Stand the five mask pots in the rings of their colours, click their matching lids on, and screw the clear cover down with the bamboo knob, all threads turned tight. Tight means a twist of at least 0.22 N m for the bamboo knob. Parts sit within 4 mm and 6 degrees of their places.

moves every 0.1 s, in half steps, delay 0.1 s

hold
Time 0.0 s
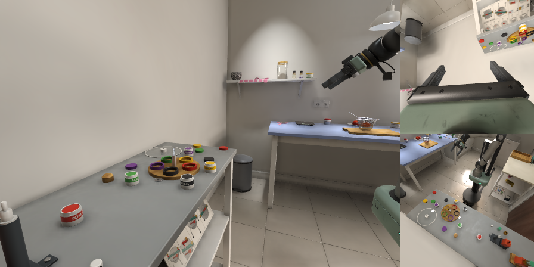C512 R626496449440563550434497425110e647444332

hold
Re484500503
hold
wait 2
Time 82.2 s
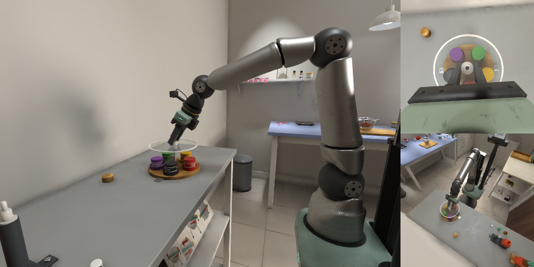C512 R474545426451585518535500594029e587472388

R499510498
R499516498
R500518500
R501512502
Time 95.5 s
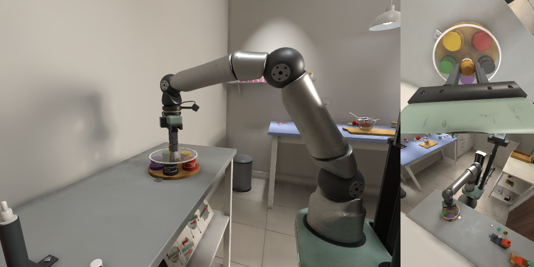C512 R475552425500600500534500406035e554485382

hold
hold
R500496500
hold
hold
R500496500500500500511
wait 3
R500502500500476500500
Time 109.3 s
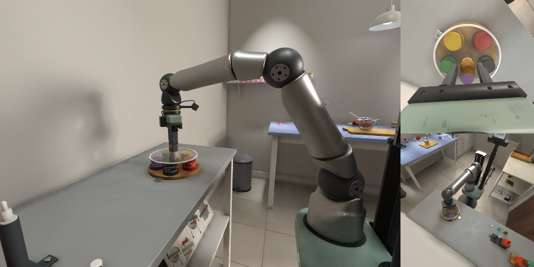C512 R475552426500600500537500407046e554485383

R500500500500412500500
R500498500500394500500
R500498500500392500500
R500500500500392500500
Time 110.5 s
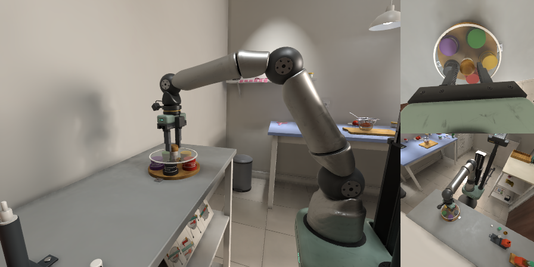C512 R475552426500600500534500594046e559482394

R500500500500392500500
R500500500500392500500
R501500502500390500500
R500500500500390500500
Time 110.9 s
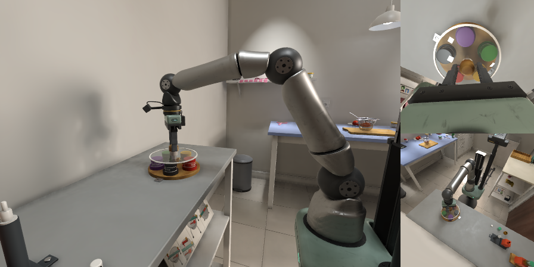C512 R475552425500600500453500588046e560482397

R500500500500392500500
R499500498500392500500
R500500500500390500500
R500500500500390500500
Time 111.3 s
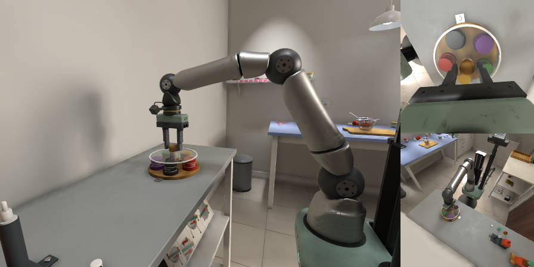C512 R475552425500600500403500525046e561482400

R500500500500392500500
R500500500500392500500
R501500502500398500500
R500500500498438501500
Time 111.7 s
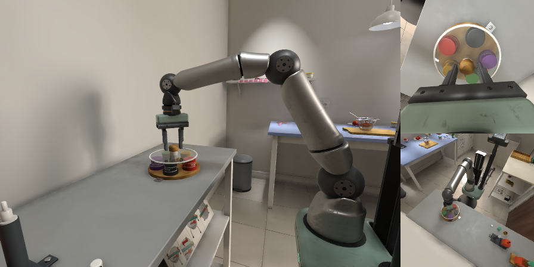C512 R475552426500600500416500446046e562482403

R500500500500480500500
hold
R499500498500500500480
R500500500
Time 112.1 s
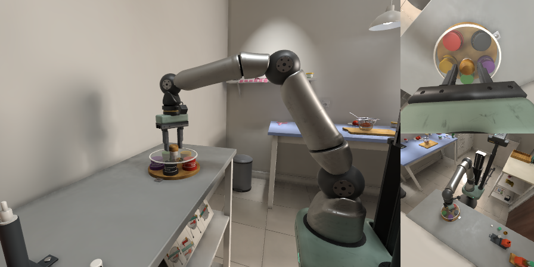C512 R475552426500600500421500439035e562482404

hold
hold
R500500500500508500500
R500500500500546500500
R500500500500588500500
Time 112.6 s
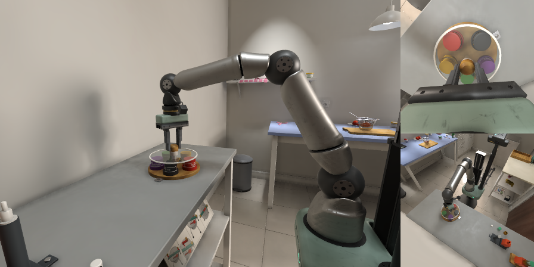C512 R475552426500600500417500445035e562482403

R500500500500606500500
R500500500500610500500
R499500498500608500500e494500479
R499500498500608500500
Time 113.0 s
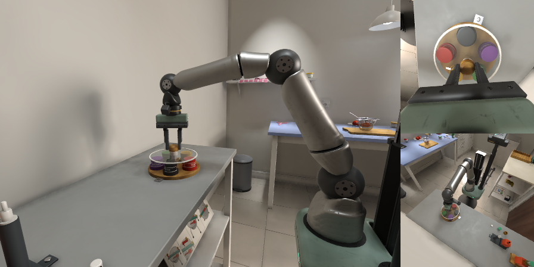C512 R475552426500600500402500521035e561482400

R499500498500610500500
R498500501500610500500
R497500500500608500500
R497500500500610500500
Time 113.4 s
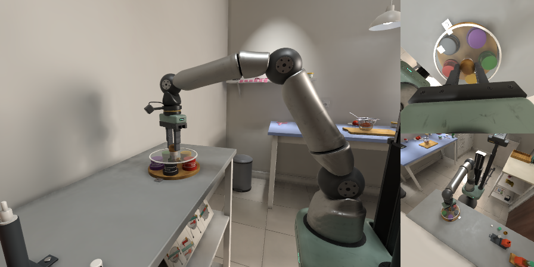C512 R475552425500600500450500587035e560482396

R497500500500610500500
R497500500500608500500
R498500501500608500500
R498498501500610500500
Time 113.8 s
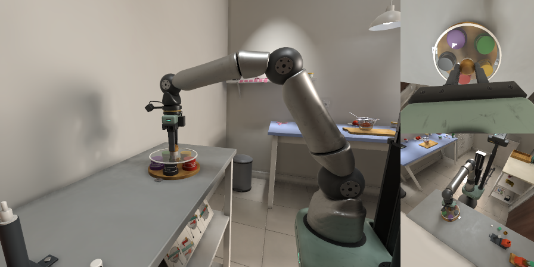C512 R475552425500600500531500595035e559482394

R498498501500610500500
R498498501500608500500
R498498501502610499500e490502478
R498498501502610499500
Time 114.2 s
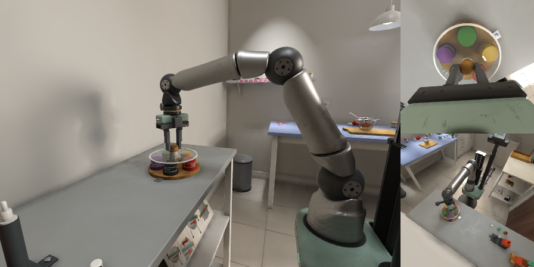C512 R475552425500600499591500541035e558483390

R498498501502610499500
R498498501502608499500
R498498501502610499500
R498498501500610500500
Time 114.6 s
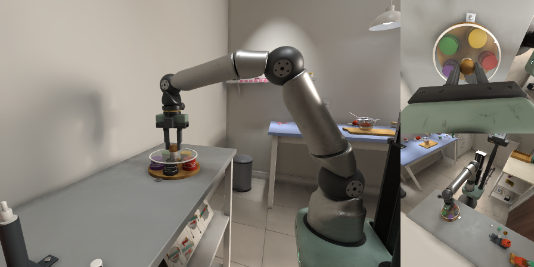C512 R475552425500600500592500460035e556483386

R498498501500610500500
R498498501500602500500
R498498501500562500500
R500498500500520500500
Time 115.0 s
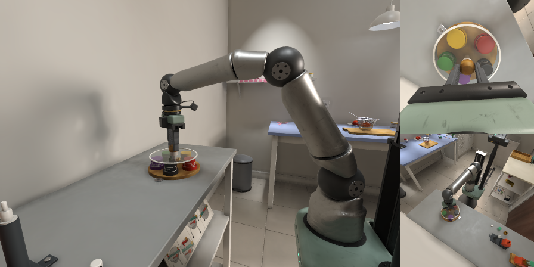C512 R475552425500600500538500407035e554484383

hold
hold
R498498501500500500511
hold
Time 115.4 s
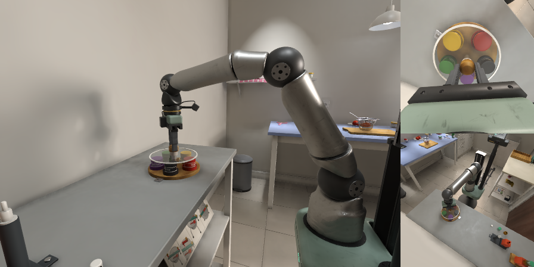C512 R475552425500600500534500406045e554484383

hold
hold
R502502499500474500500
R502502499500430500500
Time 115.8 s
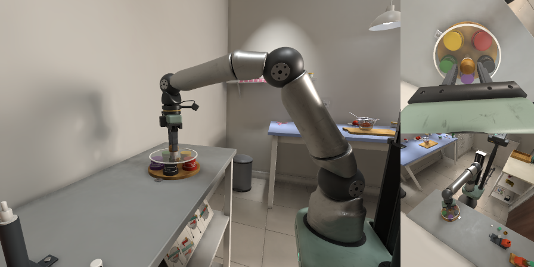C512 R475552425500600500542500409046e555484383

R501500502500402500500
R498498501500394500500
R500498500500392500500
R500500500500390500500
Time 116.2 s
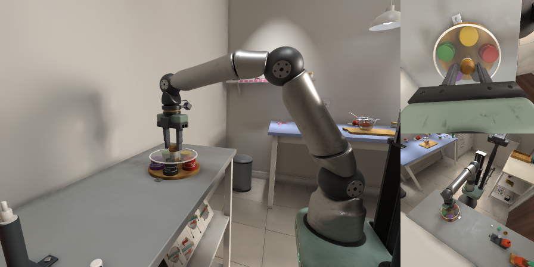C512 R475552425500600500594500465046e556483387

R500500500500390500500
R500500500500392500500e506498511
R500500500498392501500
R500500500500390500500
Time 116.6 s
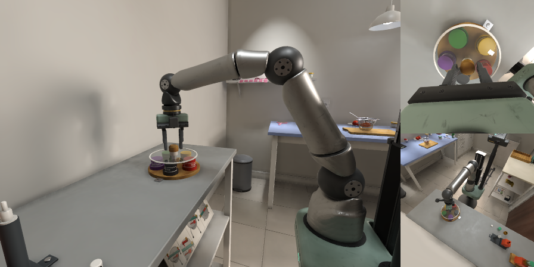C512 R475552425500600500589500546046e558482390

R501500502500392500500
R500500500500392500500
R500500500500390500500
R500500500500390500500
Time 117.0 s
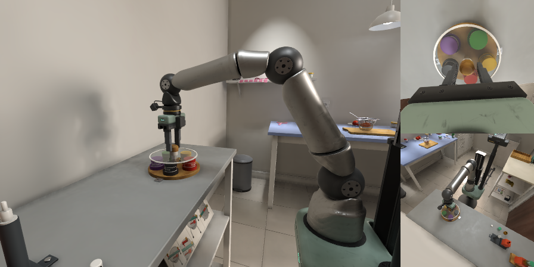C512 R475552426500600500525500597046e559482394

R500500500500392500500
R500500500500392500500
R500500500500392500500
R500500500500392500500
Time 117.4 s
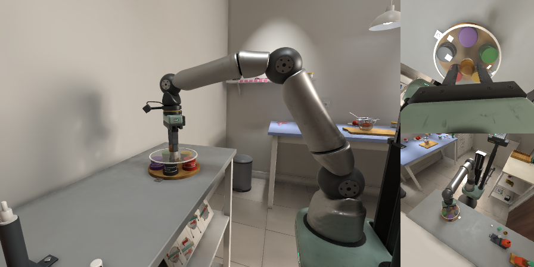C512 R475552426500600500446500584046e560482397

R500500500500390500500
R500500500500390500500
R500500500500392500500
R500500500500392500500
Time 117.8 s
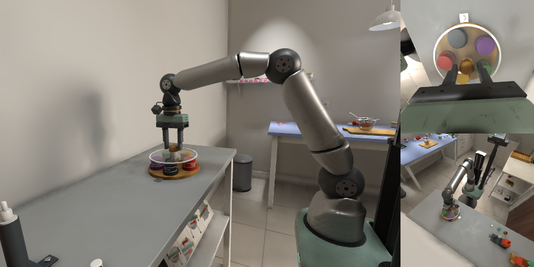C512 R475552426500600500401500516046e561482401

R500500500500392500500e502502509
R500500500500392500500
R499500498500416500500
R500500500500460500500
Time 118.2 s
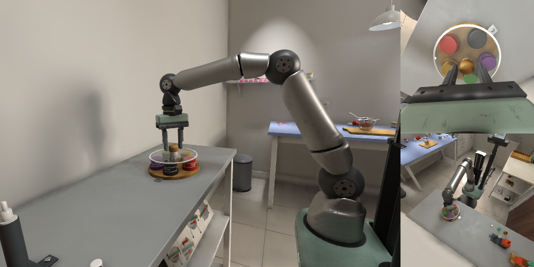C512 R475552426500600500417500444046e562482403

hold
hold
R501500502500502500480
hold
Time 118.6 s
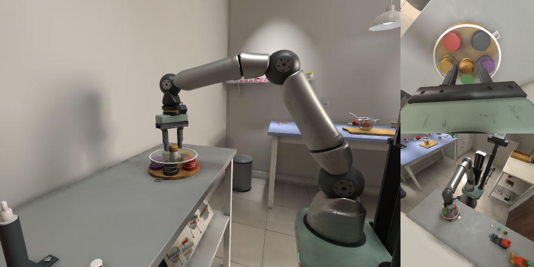C512 R475552425500600500420500440045e562482403

hold
hold
R500500500498524501500
R500500500500568500500
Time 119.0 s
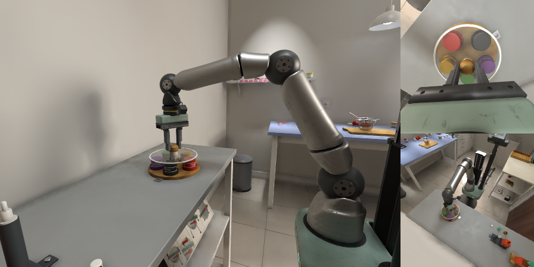C512 R475552425500600500416500446035e562482403

R500500500500600500500
R500500500500608500500
R500500500500608500500
R500498500500608500500
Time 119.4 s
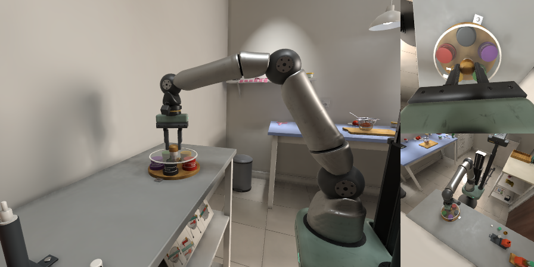C512 R475552425500600500403500522035e561482400

R500498500500608500500
R498498501500610500500
R498498501500610500500
R498498501500608500500
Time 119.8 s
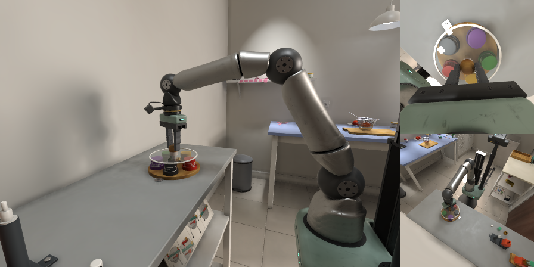C512 R475552425500600500451500587035e561482397

R498498501500608500500
R498498501500608500500
R498498501500610500500e491502479
R498498501500610500500
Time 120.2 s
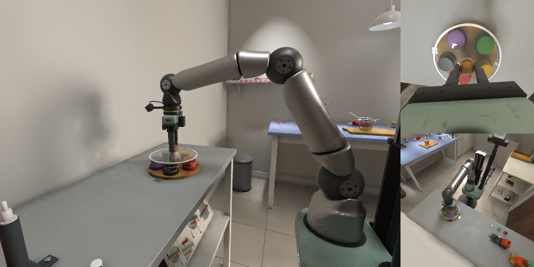C512 R475552425500600500532500595035e559482394

R498498501500608500500
R498498501500610500500
R498498501500610500500
R498498501500608500500
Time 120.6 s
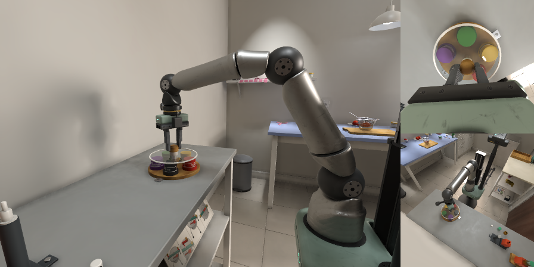C512 R475552425500600500592500540035e558482390

R498498501500608500500
R498498501502610499500
R498498501502610499500
R498498501500608500500
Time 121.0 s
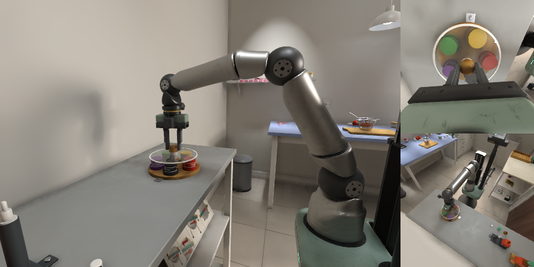C512 R475552425500600500591500459035e556483387

R498498501500608500500
R497498500500610500500e487508474
R497498500500586500500
R500500500500542500500
